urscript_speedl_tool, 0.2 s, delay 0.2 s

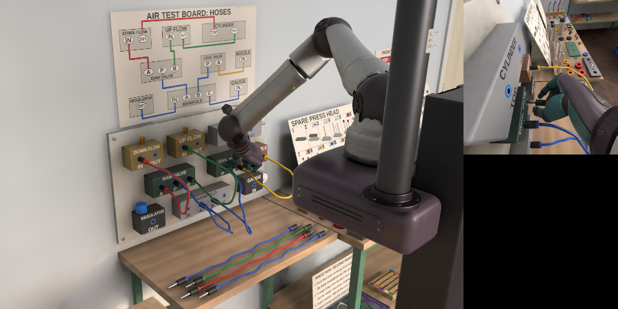R 30 554 1386, -34 79 51, 91 13 40, 10, tips 15 29 125, 15 64 126, 6 43 74, -10 41 66, -22 40 59. Base. Camera 1604, 0 35 94, 100 0 0

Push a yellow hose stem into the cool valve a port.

speedl(in_tool([-0.010, 0.007, -0.003, 0.27, -0.08, -0.36]), a=5)
rq_move(230)
set_thumb([0.000, 0.000, 0.000])
set_index([0.000, 0.000, 0.000])
set_middle([0.000, 0.000, 0.000])
set_ring([0.000, 0.000, 0.000])
set_little([0.000, 0.000, 0.000])
set_base([0.000, 0.000, 0.00])
